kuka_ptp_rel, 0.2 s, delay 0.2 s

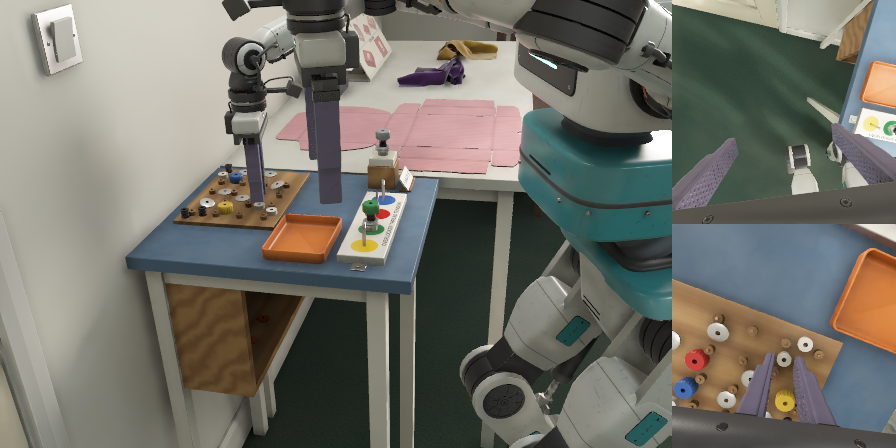R joints 101 35 -119 69 -73 73 36, 572 -281 43, 0 1 -100, 13 99 0, 26. L joints 117 33 -99 87 -67 98 -126, 481 166 258, 0 0 -100, 0 -100 0, 128. Torso joints 281. Base. Camera 544 917 561, -9 -89 -45, -99 12 -4

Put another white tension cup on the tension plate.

R: PTP_REL {A1 -0.78, A2 -0.34, A3 -0.02, A4 -0.59, A5 -0.14, A6 -0.55, A7 -0.17}
